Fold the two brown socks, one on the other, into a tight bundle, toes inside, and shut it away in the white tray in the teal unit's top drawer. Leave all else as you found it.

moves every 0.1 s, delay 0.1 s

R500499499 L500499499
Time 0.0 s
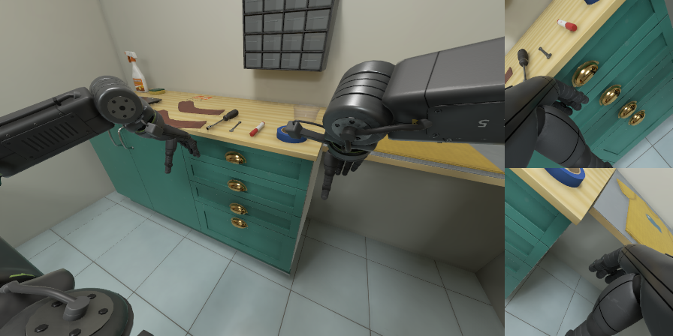C533 R540556325500600500551500586080t513490603i518589604m503590605r489590602l476588586e575498245 L453561355500600500449500414081t513510603i518411604m503410605r489410602l476412586e387541287 E530533

R500498499 L500498499
R500496499e500497501 L500496499e500497501
R500492498e500493501 L501492499e500493500
R501488498e500488501 L501487498e500487500
R501483498e500484501 L501483498e500483500
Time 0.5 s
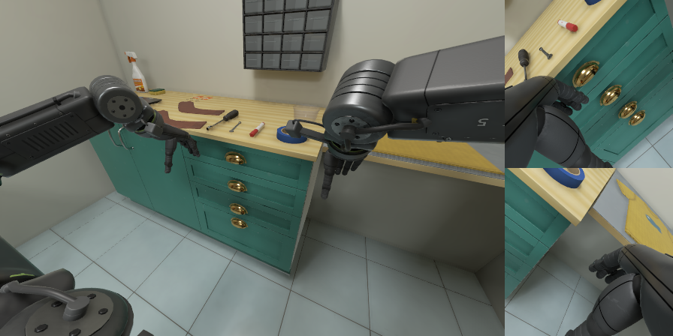C533 R540556325500600500551500586080t513490603i518589604m503590605r489590602l476588586e575498245 L453561355500600500449500414081t513510603i518411604m503410605r489410602l476412586e387541287 E530533

R501479499e499479501 L500478498e500479500
R500475499e499476501 L500475499e500476501
R500471499e499474500 L500471499e500475502
R500468499e499473500 L500467499e501476503
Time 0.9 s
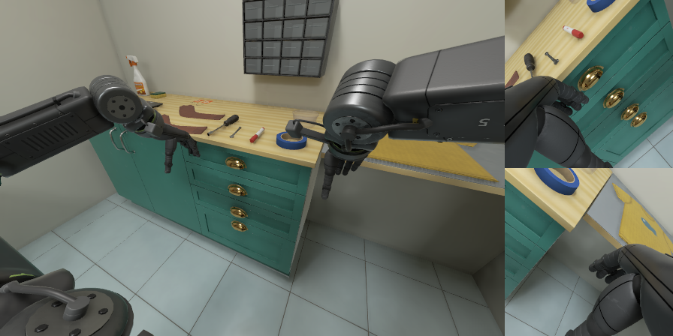C533 R540556325500600500551500586080t513490603i518589604m503590605r489590602l476588586e575498245 L453561355500600500449500414081t513510603i518411604m503410605r489410602l476412586e387541287 E530533

R500468498e500473500 L501468499e501475503
R500470498e500473500 L500469499e501474502
R501472498e500474501 L500472499e500473501
R501473499e500474501 L500473498e500474500
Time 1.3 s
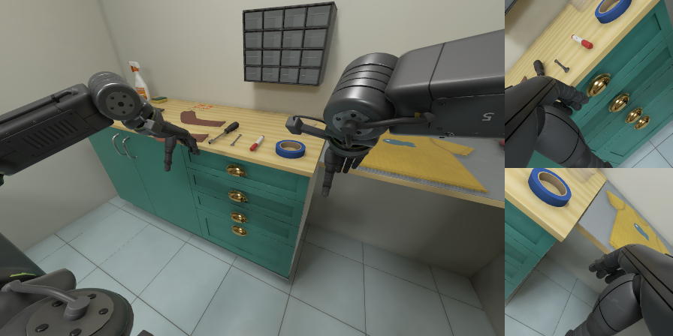C533 R540554325500600500551500586080t513490603i518589604m503590605r489590602l476588586e575498245 L453560355500600500449500414081t513510603i518411604m503410605r489410602l476412586e387541288 E530533

R501473499e499474501 L501473498e500473500
R500473499e499474501 L501472498e500474501
R500472498e499474501 L500472499e500474501
R500473498e500474501 L500473499e500474501
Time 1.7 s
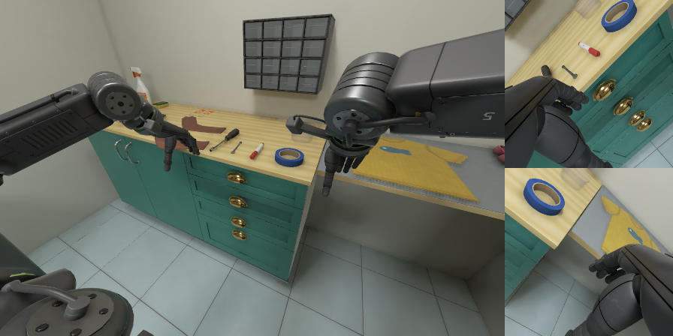C533 R540554325500600500551500586080t513490603i518589604m503590605r489590602l476588586e575498245 L453560355500600500449500414081t513510603i518411604m503410605r489410602l476412586e387541288 E530533

R500473498e500474501 L500473499e500474501
R501474499e500474501 L501473499e500473500
R501474499e499474501 L501473498e500474500
R501474499e499474501 L500474498e500474500
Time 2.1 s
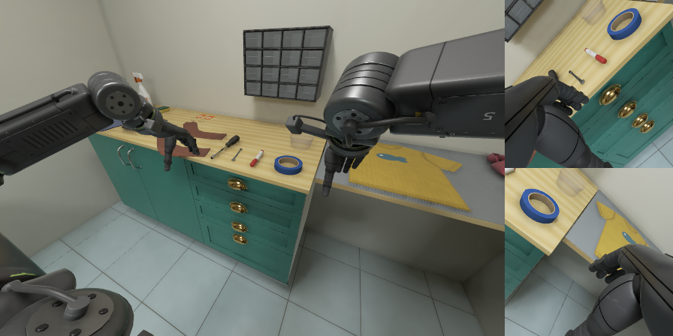C533 R540554324500600500551500586080t513490603i518589604m503590605r489590602l476588586e575498245 L453560355500600500449500414081t513510603i518411604m503410605r489410602l476412586e387541288 E530533

R500473498e499474501 L500473498e500474501
R500473498e500474501 L500473499e500474501
R500473498e500474501 L501473499e500473501
R501472499e500474501 L501472499e500474501
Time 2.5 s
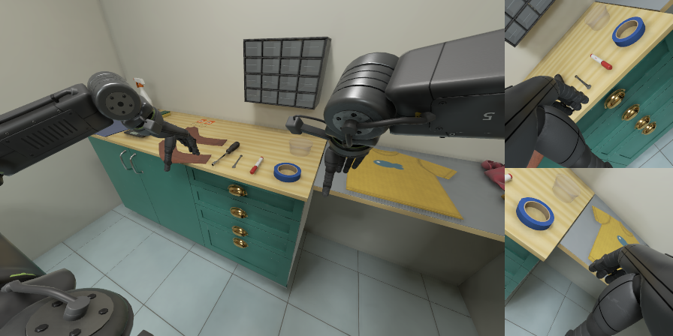C533 R540554325500600500551500586080t513490603i518589604m503590605r489590602l476588586e575498245 L453560355500600500449500414081t513510603i518411604m503410605r489410602l476412586e387541288 E530533

R501473499e499474501 L500472498e500474500
R500474498e499474501 L500473498e500474500
R500473498e499474501 L500472498e500474500
R500473498e500474501 L501473499e500474501
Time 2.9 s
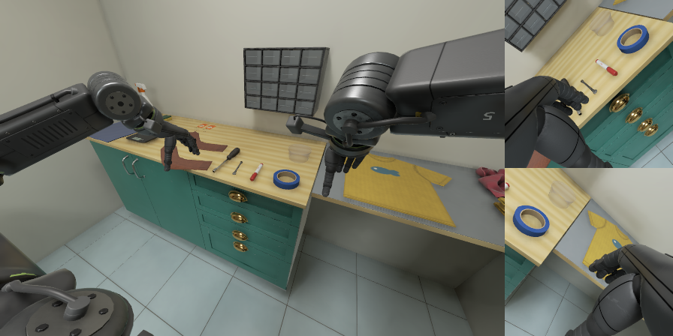C533 R540554325500600500551500586080t513490603i518589604m503590605r489590602l476588586e575498245 L453560355500600500449500414081t513510603i518411604m503410605r489410602l476412586e387541288 E530533

R501472499e500474501 L501472499e500474501
R501473499e500474501 L501473499e500474501
R500473498e499474501 L500472498e500474500
R500474498e499474501 L500474498e500474500
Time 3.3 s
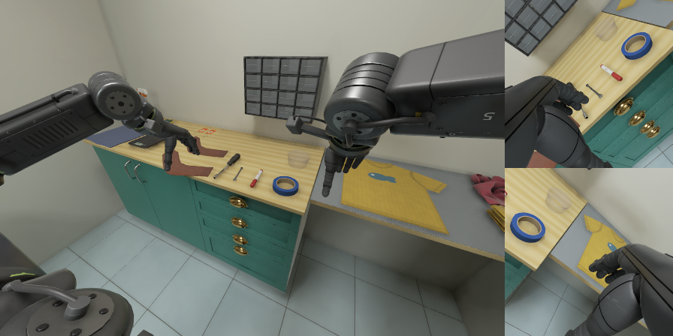C533 R540554325500600500551500586080t513490603i518589604m503590605r489590602l476588586e575498245 L453560355500600500449500414081t513510603i518411604m503410605r489410602l476412586e388541288 E530533

R500473498e499474501 L500473498e500474500
R501474498e500474501 L500473498e500474500
R501473498e500474501 L500472498e500474501
R501472498e500474501 L501472498e500474501
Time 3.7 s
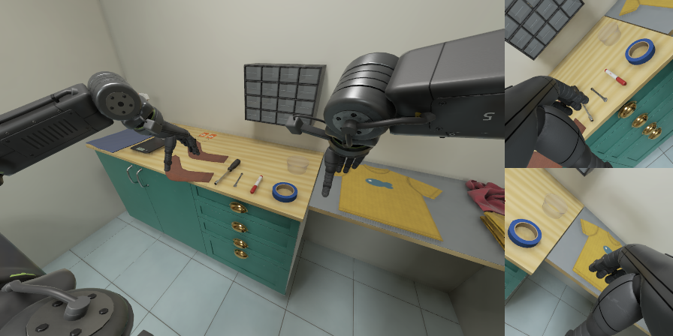C533 R540554325500600500551500586080t513490603i518589604m503590605r489590602l476588586e575498245 L453560355500600500449500414081t513510603i518411604m503410605r489410602l476412586e387541288 E530533

R500473499e499474501 L501473498e500474501
R500473499e499474501 L501473499e500474501
R500474498e499474501 L500473499e500474500
R500474498e500474501 L500474499e500474500
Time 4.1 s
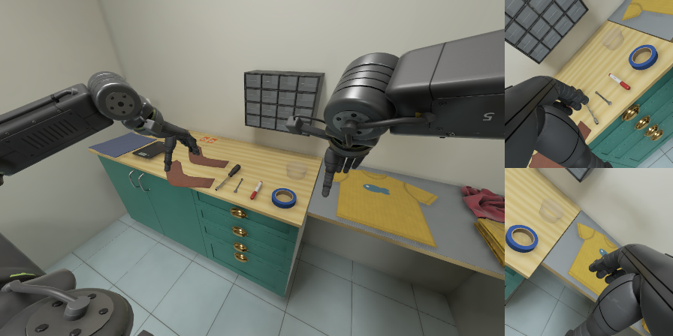C533 R540554325500600500551500586080t513490603i518589604m503590605r489590602l476588586e575498245 L453560354500600500449500414081t513510603i518411604m503410605r489410602l476412586e387541288 E530533

R501476498e500474502 L500476498e499473498
R501480498e500476502 L501480498e499473498
R501484498e500481502 L501484498e499479498
R500489498e499488502 L501489498e500487500
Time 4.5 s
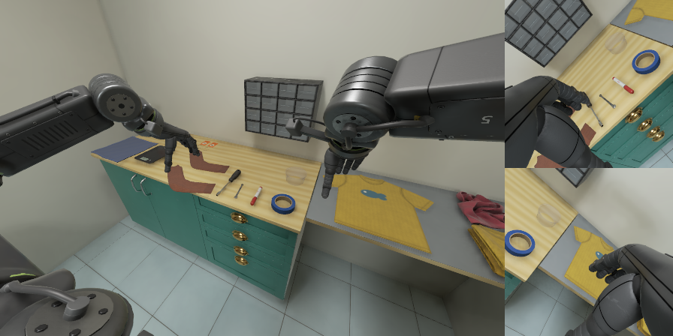C533 R540555325500600500551500586080t513490603i518589604m503590605r489590602l476588586e575498245 L453561355500600500449500414081t513510603i518411604m503410605r489410602l476412586e387541287 E530533

L500493498
hold
hold
hold
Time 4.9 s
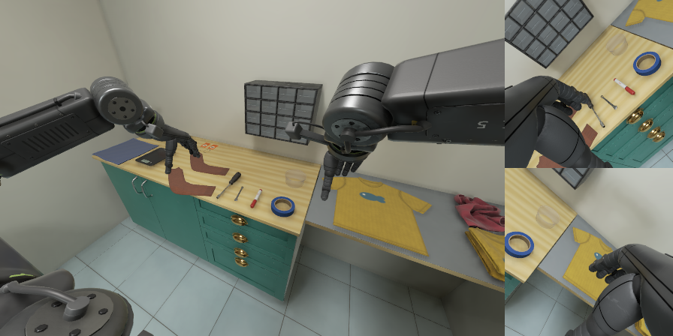C533 R540556325500600500551500586080t513490603i518589604m503590605r489590602l476588586e575498245 L453562355500600500449500414081t513510603i518411604m503410605r489410602l476412586e387541287 E530533

R501498498 L501498498
B501502500
B503506500
B505511501
B508516501
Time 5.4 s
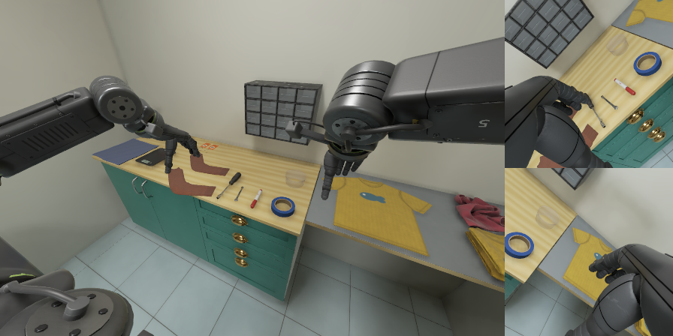C533 R540556325500600500551500586080t513490603i518589604m503590605r489590602l476588586e575498246 L453561355500600500449500414081t513510603i518411604m503410605r489410602l476412586e387541288 E530533

B510522501
B513528501
B515533502
B518537503
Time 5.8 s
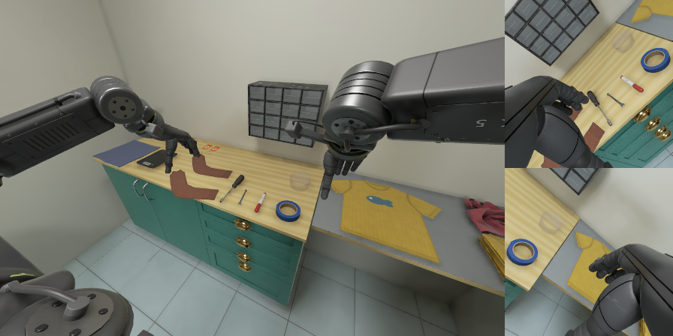C533 R540556325500600500551500586080t513490603i518589604m503590605r489590602l476588586e575498246 L453561355500600500449500414081t513510603i518411604m503410605r489410602l476412586e387541288 E530533

B520541503
B522545503
B523549502
B525553503
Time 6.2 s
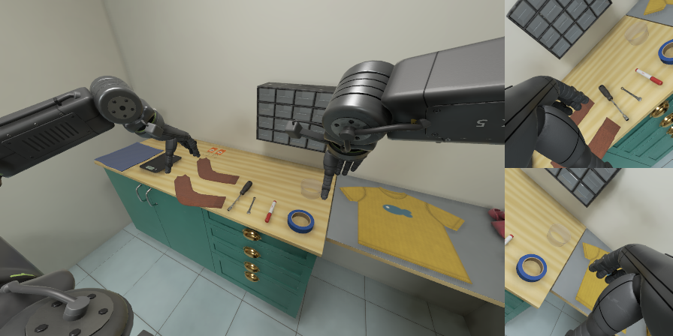C533 R540556325500600500551500586080t513490603i518589604m503590605r489590602l476588586e575498246 L453561355500600500449500414081t513510603i518411604m503410605r489410602l476412586e387541288 E530533

B526556503
B527559504
B528561503
B530563504
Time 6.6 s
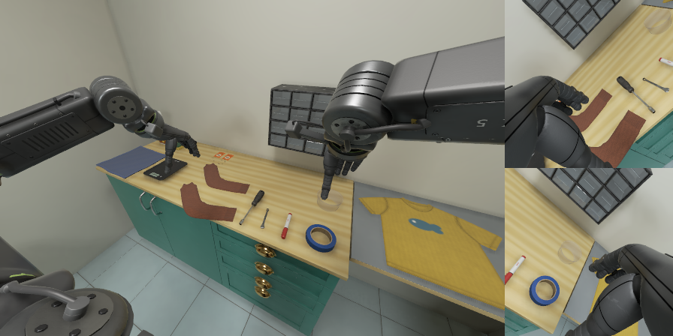C533 R540556325500600500551500586080t513490603i518589604m503590605r489590602l476588586e575498245 L452561355500600500449500414081t513510603i518411604m503410605r489410602l476412586e387541287 E530533

B531564504
B531565504
B531565503
B530565503
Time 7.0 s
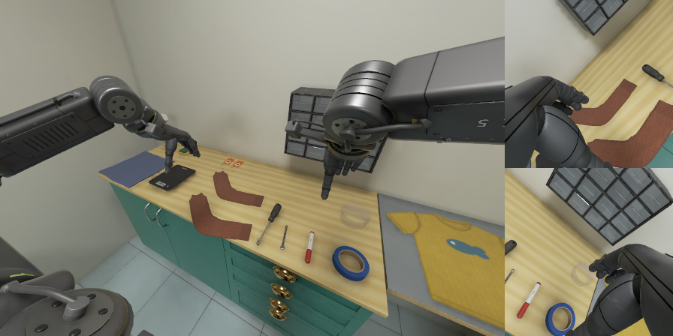C533 R540556325500600500551500586080t513490603i518589604m503590605r489590602l476588586e575498245 L453561355500600500449500414081t513510603i518411604m503410605r489410602l476412586e387541287 E530533

B530565504
B530564504
B530562504
B528560503
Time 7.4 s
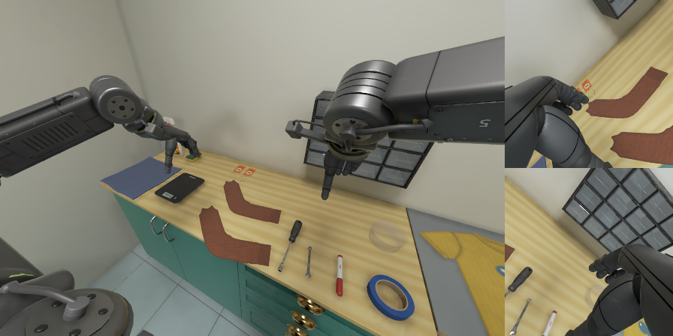C533 R540556324500600500551500586080t513490603i518589604m503590605r489590602l476588586e575498245 L453561354500600500449500414081t513510603i518411604m503410605r489410602l476412586e387541287 E530533

B527558503
B526555503
B525552503
B523548503
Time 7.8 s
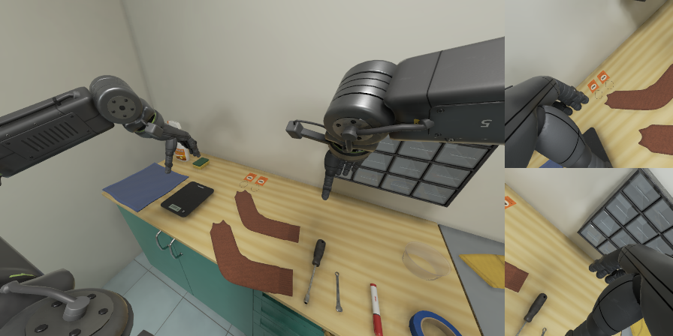C533 R540556324500600500551500586080t513490603i518589604m503590605r489590602l476588586e576498244 L453561354500600500449500414081t513510603i518411604m503410605r489410602l476412586e387541287 E530533

B521544503
B518540503
B516536502
B515531501
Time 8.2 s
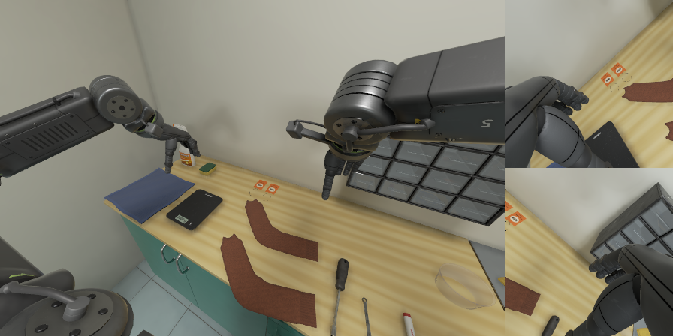C533 R541556324500600500551500586080t513490603i518589604m503590605r489590602l476588586e576498244 L453561354500600500449500414081t513510603i518411604m503410605r489410602l476412586e388541286 E531533

B513526501
B510520501
B507515501
B504510501
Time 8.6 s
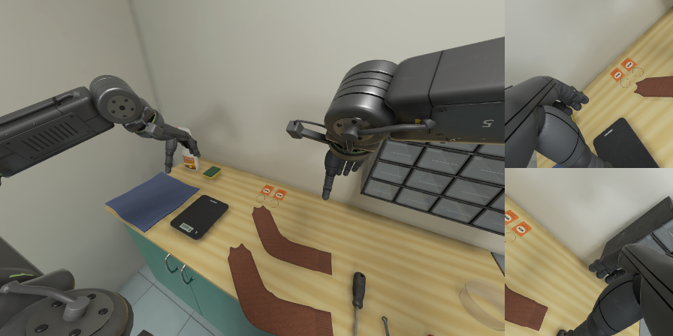C533 R541556324500600500551500586080t513490603i518589604m503590605r489590602l476588586e576498244 L453562354500600500449500414081t513510603i518411604m503410605r489410602l476412586e388541286 E531533

hold
hold
hold
hold
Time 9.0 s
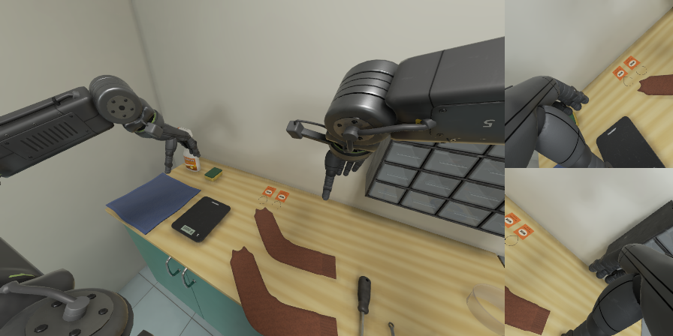C533 R541556324500600500551500586080t513490603i518589604m503590605r489590602l476588586e576498244 L453561354500600500449500414081t513510603i518411604m503410605r489410602l476412586e388541287 E531533

R500500500
hold
hold
hold
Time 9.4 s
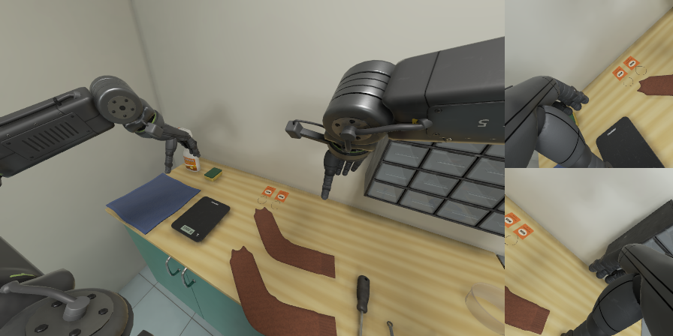C533 R540556325500600500551500586080t513490603i518589604m503590605r489590602l476588586e575498245 L453561355500600500449500414081t513510603i518411604m503410605r489410602l476412586e387541287 E530533

hold
hold
hold
hold
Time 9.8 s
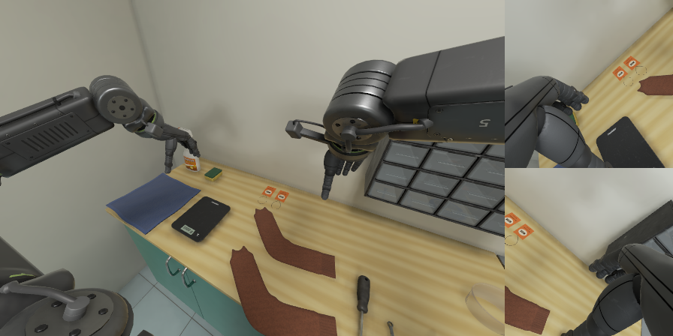C533 R540556324500600500551500586080t513490603i518589604m503590605r489590602l476588586e575498245 L453561355500600500449500414081t513510603i518411604m503410605r489410602l476412586e387541287 E530533

hold
E493504
E471516
E440533
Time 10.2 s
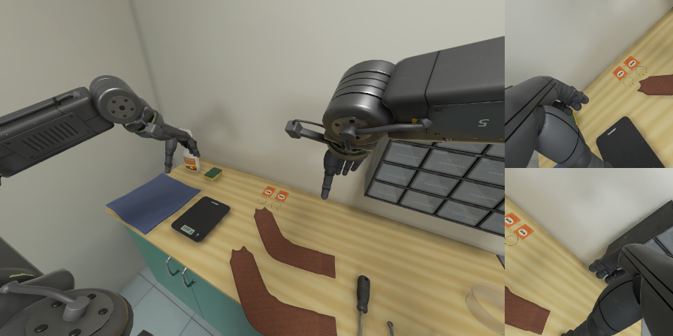C533 R540556325500600500551500586080t513490603i518589604m503590605r489590602l476588586e575498245 L452561354500600500449500414081t513510603i518411604m503410605r489410602l476412586e387541287 E530533

E412548
E401555
E412549
E442532
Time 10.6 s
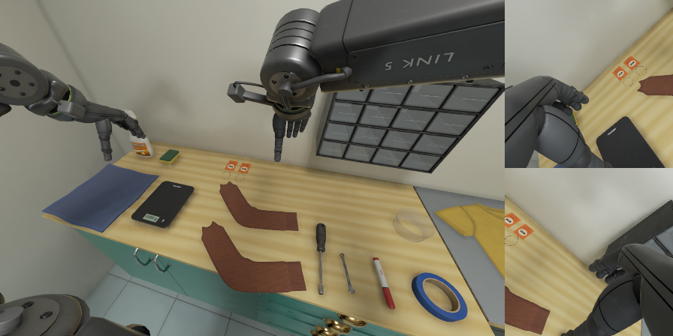C543 R510552334500600500524500597080t513490603i518589604m503590605r489590602l476588586e567495268 L417558337500600500476500403081t513510603i518411604m503410605r489410602l476412586e375537253 E513542

hold
hold
hold
hold
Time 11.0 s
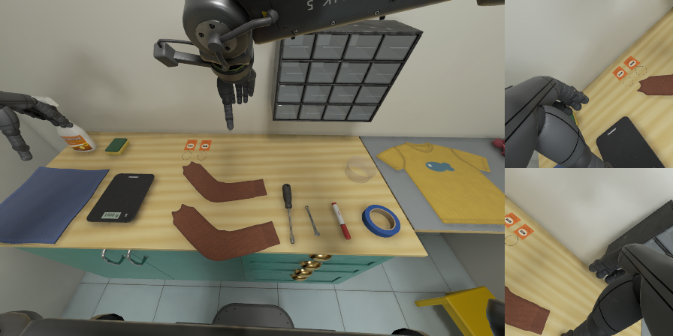C549 R489550335500600500504500600080t513490603i518589604m503590605r489590602l476588586e558492282 L398556320500600500496500400081t513510603i518411604m503410605r489410602l476412586e372535230 E502549

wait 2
L504505501500502500500t500498501i500502501m500503500r500503500l500502501e501496501
L506513504500504500500t500492501i500508501m500508500r500508500l500506503e501495501
L511526510500508500500t500489501i500512501m500512500r500512500l500508504e500498507
L514537515500511500500t500488500i500512500m500512500r500512500e497508513
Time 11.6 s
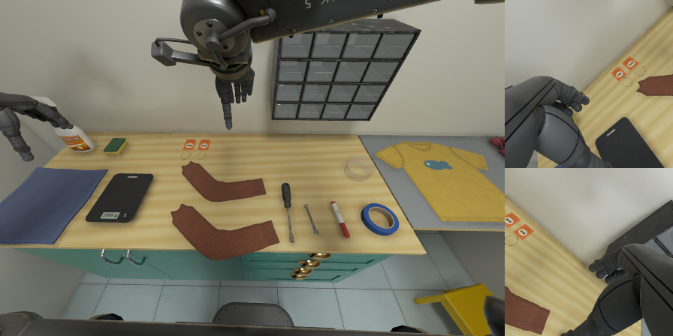C549 R489550335500600500504500600080t513490603i518589604m503590605r489590602l476588586e558492282 L398557320500600500495500400081t513507604i518414605m503414605r490414602l476415587e372534229 E502549

L517546519500513500500t500488500i500511500m500512500r500512500l501506503
L518550521500514500500t500488500i500511500m500512500r500512500l501509502
L519552521501515500500t500486500i500512500m500512500r500512500l500510502
L520552521501515500500t500492500i500508500l500509500
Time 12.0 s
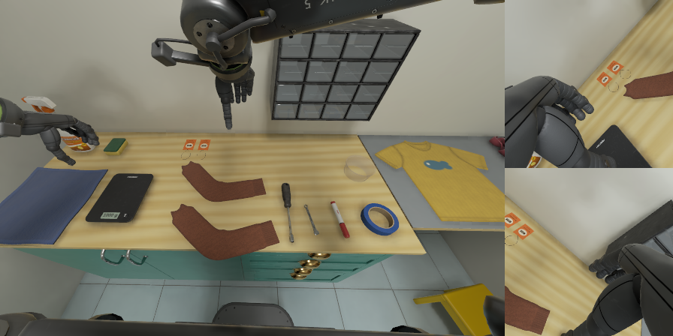C549 R489550335500600500504500600080t513490603i518589604m503590605r489590602l476588586e557492282 L403572327500600499481499402050t513492605i518430606m503430605r490430602l477424591e371538235 E502549

L520552521501515500500t500491499i500504499m500502499r500505500l499507499
L520552521501515500500t500501500i500502500m500502500r500502500l499498499
L519551520500515500500t500499500m500501500r500503500l500497499
L518548519500514500500t501489498i500507499m500504500r500502500l500503499
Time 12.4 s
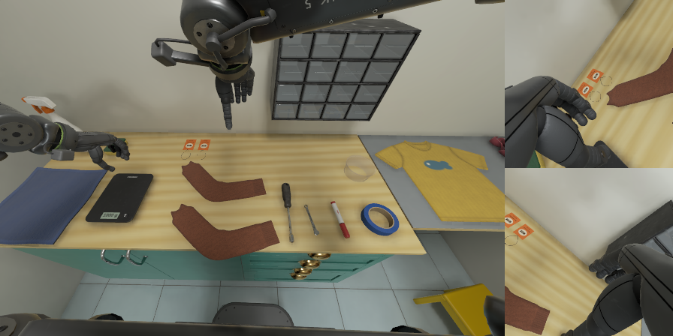C549 R489550335500600500504500600080t513490603i518589604m503590605r489590602l476588586e557492282 L409590334500600500463500407032t513482604i518438605m503437605r490438602l477434592e371548245 E502549

L515538515501511500500t500499500i500502500m500502500l500500499
L511527510501508501500t500494499i500504499m500502500l500504500
L507513505t499504501i500498500l500503500
L504505501
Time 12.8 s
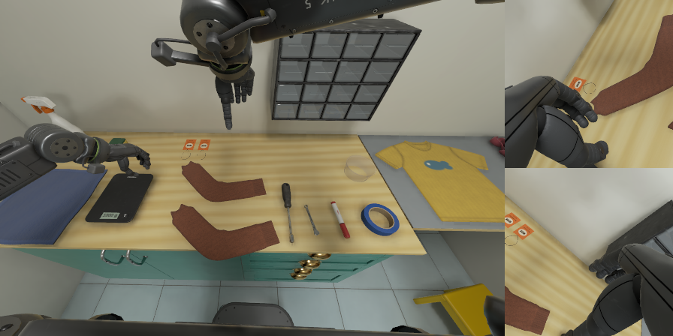C549 R489550335500600500504500600080t513490603i518589604m503590605r489590602l476588586e558492282 L414604340500600500450500413025t513478604i518442605m503440605r490440602l477434592e372559252 E502549

Li500498501
hold
hold
hold
hold
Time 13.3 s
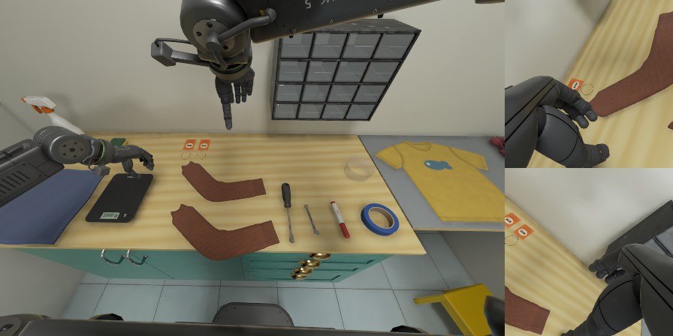C549 R489550335500600500504500600080t513490603i518589604m503590605r489590602l476588586e557492282 L415606341500600500449500414028t512481604i518441606m503440605r490440602l477438592e373560253 E502549

L502498498
hold
hold
L501498498
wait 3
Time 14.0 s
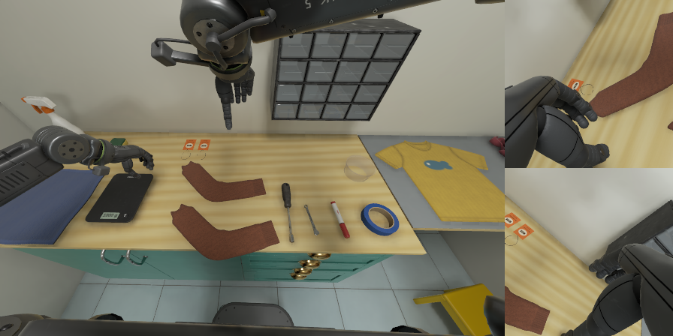C549 R489550335500600500504500600080t513490603i518589604m503590605r489590602l476588586e557492282 L415605340500600500449500414028t512481604i518441606m503440605r490440602l477438592e372560253 E502549

R499502497498501503500
R493507492493503511500
R483513484485506522500e511510510
R473516475475512536500e517516514
R464513467464519548500e524523518
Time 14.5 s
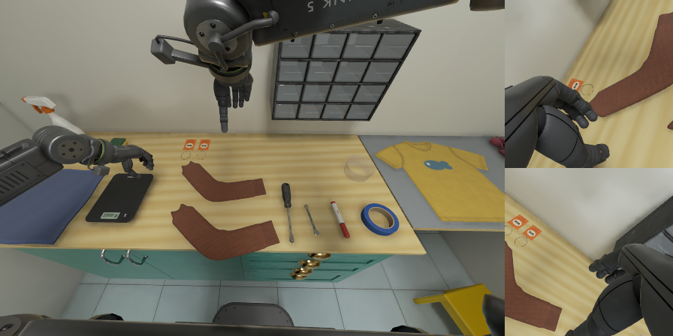C549 R486552333489599493506508600080t513490603i518589604m503590605r489590602l476588586e559494284 L415605341500600500449500414028t512481604i518441606m503440605r490440602l477438592e373560253 E502549

R458502464452528558500e532531523
R458484468440538566500e538539525 L501499499
R466466482426548570500e543547524
R482451505412556571500e547555521
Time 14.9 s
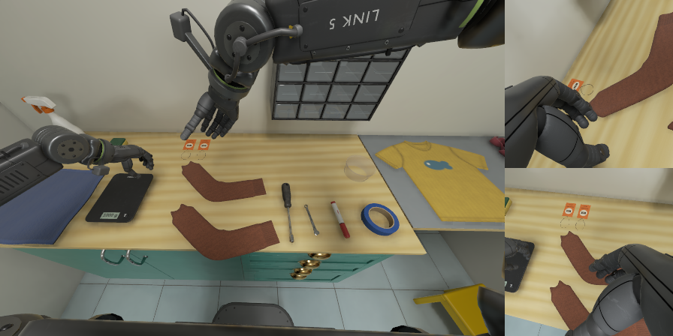C549 R470553321429561464511560579080t513490603i518589604m503590605r489590602l476588586e569502290 L415605341500600500449500414028t512481604i518441606m503440605r490440602l477438592e372560253 E502549

R506449534400562570500
R535462562390564568500
R564491581383565566500
R587528586381564563500
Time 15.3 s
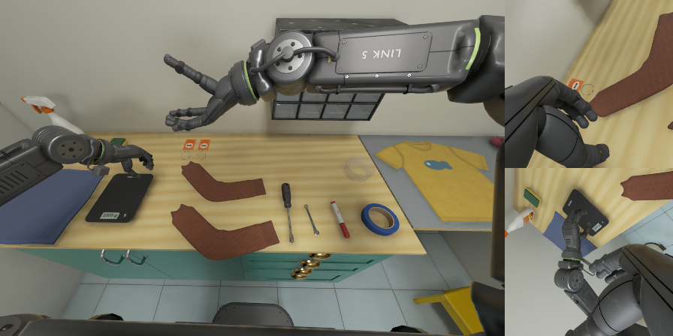C549 R466534330408466519463592487080t513490603i518589604m503590605r489590602l476588586e584520296 L415605340500600500449500414028t512481604i518441606m503440605r490440602l477438592e372560253 E502549

R602566575383564560500
R607596551388564556500
R604613520396563550500
R594616490406561542500
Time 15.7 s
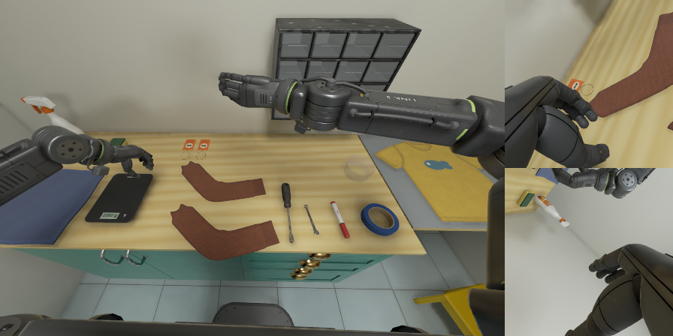C549 R499551359476515596403494476080t513490603i518589604m503590605r489590602l476588586e600542292 L415605340500600500449500414028t512481604i518441606m503440605r490440602l477438592e372560253 E502549

R581608467418557533500
R566592453430551524500e523529473
R551572448443543517500e518523476
R537552453456533511500e513517481
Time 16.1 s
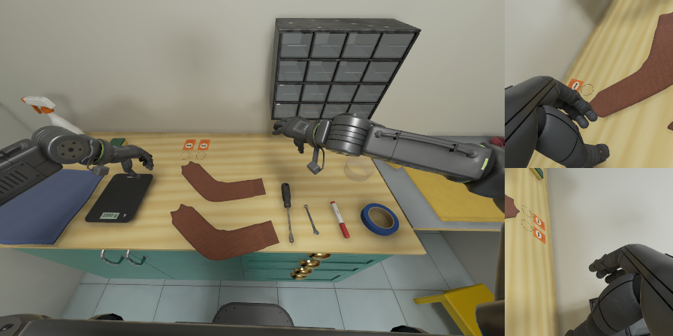C549 R529591351503590543428472563080t513490603i518589604m503590605r489590602l476588586e611555282 L415605340500600500449500414028t512481604i518441606m503440605r490440602l477438592e372560253 E502549

R524533465470523506500
R513517479483513502500
R505506490
R502501496
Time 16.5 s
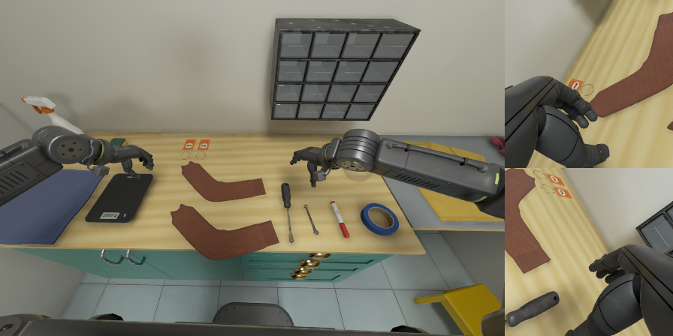C549 R539605337500600502454498589080t513490603i518589604m503590605r489590602l476588586e615559276 L415605341499600500449500414028t512481604i518441606m503440605r490440602l477438592e372560253 E502549

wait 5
R501499498
hold
hold
hold
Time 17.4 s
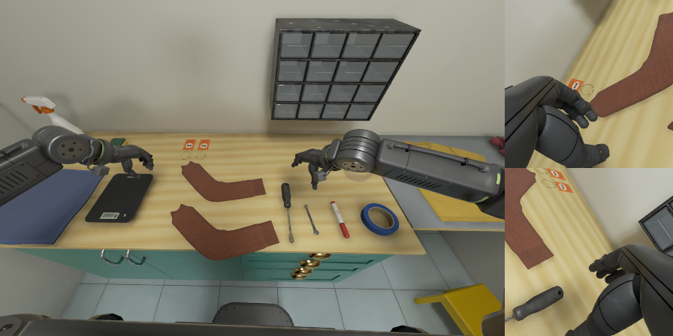C549 R539606336500600500455500589080t513490603i518589604m503590605r489590602l476588586e615559276 L415605341499600500449500414028t512481604i518441606m503440605r490440602l477438592e372560253 E502549

R498503496t500503501i500497501m500497500r500497500l500498501 L503503497500501500500
R494507493500501500500t500509501i500491501m500491500r500491500l500494503 L507507496500502500500
R487514488500503500500t500512501i500488501m500488500r500488500l500492504 L512514494500503500500
R482519484500504500500t500511500i500488500m500488500r500488500 L516519492500503500500
R479524482500505500500t500511500i500489500m500488500r500488500l501494503 L519523490500504500500
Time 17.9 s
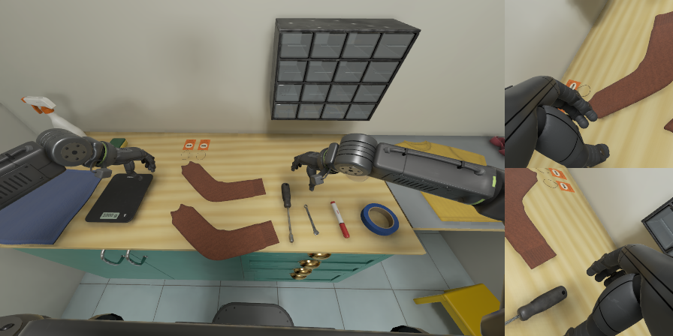C549 R538608335500600500456500590070t513498605i518580606m503581605r490581602l476582589e614561277 L416608340499600500448500415028t512481604i518441606m503440605r490440602l477438592e372561253 E502549

R478525480500505500500t500512500i500489500m500488500r500488500l501491502 L520525490500504499500
R478526480500505501500t500512500i500489500m500488500r500488500l500487502 L520525489500505499500
R478525479500505501500t500511500i500490500m500490500r500493500l500487500 L520525490500505500500
R478525480500505500500t500507499i500496499m500498499r500495500 L521525489500505500500
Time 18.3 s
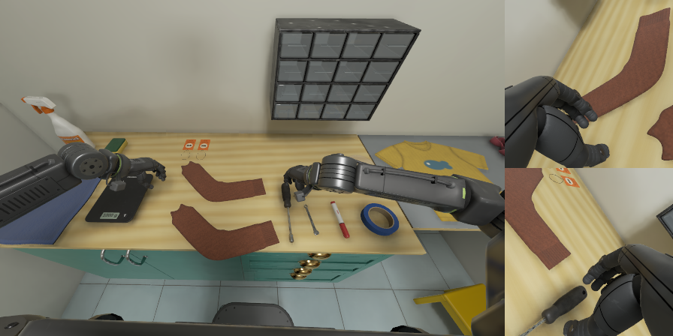C549 R530616329500600500462500592041t513512605i518566606m503566605r490566602l477571592e610567280 L423616337500600500444500417028t512481604i518441606m503440605r490440602l477438592e373564254 E502549

R477525480500504500500t500499500i500498500m500498500r500498500l500501500 L521525490500504500500
R477525480500504500500t500502500i500499500m500498500r500497500l500498500 L521525490500504500500
R477525480500505500500t501510498i500493499m500496500 L520525490500504500500
R478526479500505500500t500501500i500499500m500498500l500498500e478523509 L520525490500505500500
